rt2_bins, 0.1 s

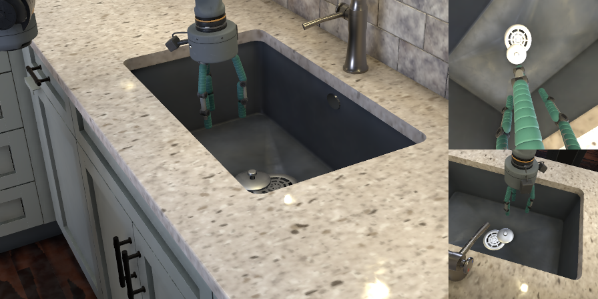R 592 -181 854, 3 -2 -100, 0 -100 2, 78. Camera 0 -1483 1608, 36 78 -51, 90 -44 -5

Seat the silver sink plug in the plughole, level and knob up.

0 135 124 114 126 125 128 159
